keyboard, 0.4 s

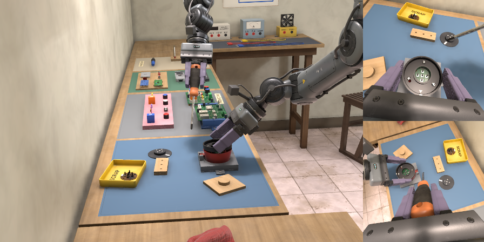R 27 337 1288, -10 79 -60, -99 -5 11, 33. L 84 475 1162, -75 66 -5, -3 4 100, 82. Base. Camera 544, -1 33 94, 100 4 0

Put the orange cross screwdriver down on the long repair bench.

R> a30 r8 s30 i3 q26 l1 x13 L> x2
